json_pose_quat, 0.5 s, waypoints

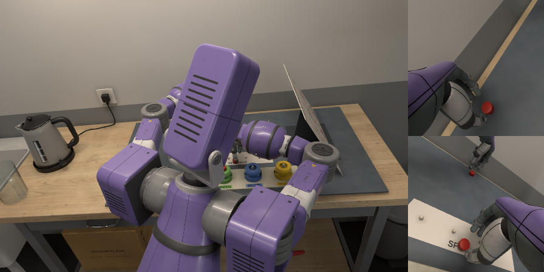R 495 128 57, 1 0 -100, 94 34 1, 32, tips 15 24 125, 24 70 125, 6 70 126, -10 40 66. L 729 316 57, 0 0 -100, -100 0 0, 33, tips 15 -23 124, 24 -71 126, 6 -70 125, -10 -40 66. Base. Camera -308 -353 855, 63 50 -59, 54 -83 -12
{"right": {"position": [0.495, 0.128, 0.057], "rotation": [0.004, 0.574, 0.819, 0.001], "gripper": 0.032, "thumb": [0.015, 0.024, 0.125], "index": [0.024, 0.070, 0.125], "middle": [0.006, 0.070, 0.126], "ring": [-0.010, 0.040, 0.066]}, "left": {"position": [0.729, 0.316, 0.057], "rotation": [0.000, -0.706, 0.708, -0.001], "gripper": 0.033, "thumb": [0.015, -0.023, 0.124], "index": [0.024, -0.071, 0.126], "middle": [0.006, -0.070, 0.125], "ring": [-0.010, -0.040, 0.066]}, "base": [0.000, 0.000, 0.000]}

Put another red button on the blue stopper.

{"right": {"position": [0.491, 0.133, 0.041], "gripper": 0.030, "thumb": [0.015, 0.025, 0.125], "middle": [0.006, 0.069, 0.126]}, "left": {"index": [0.024, -0.071, 0.125], "ring": [-0.010, -0.039, 0.066]}}
